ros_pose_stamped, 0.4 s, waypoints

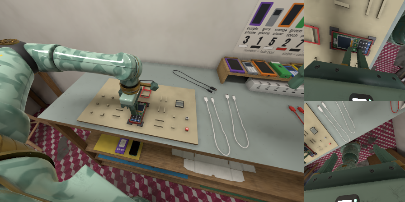R 471 -190 297, 0 0 -100, 0 -100 0, 110. L 415 253 43, 0 0 -100, -96 -28 0, 18. Base. Head 28 47. Camera 172 38 438, 60 32 -73, 47 -88 0
right_pose: {position: {x: 0.4706, y: -0.1896, z: 0.2969}, orientation: {x: 1.000, y: 0.000, z: -0.001, w: 0.000}}
right_gripper: {position: 0.1100}
left_pose: {position: {x: 0.4148, y: 0.2526, z: 0.0434}, orientation: {x: -0.798, y: 0.602, z: 0.001, w: 0.001}}
left_gripper: {position: 0.0182}
base: {forward: 0.0000, left: 0.0000, turn_left: 0.000}
head: {pan: 0.489, tilt: 0.819}

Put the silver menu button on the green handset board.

right_pose: {position: {x: 0.4706, y: -0.1896, z: 0.2970}, orientation: {x: 1.000, y: 0.000, z: 0.000, w: 0.000}}
left_pose: {position: {x: 0.4723, y: 0.1059, z: 0.0520}, orientation: {x: -0.799, y: 0.602, z: 0.000, w: 0.000}}
left_gripper: {position: 0.0188}
head: {pan: 0.488, tilt: 0.818}
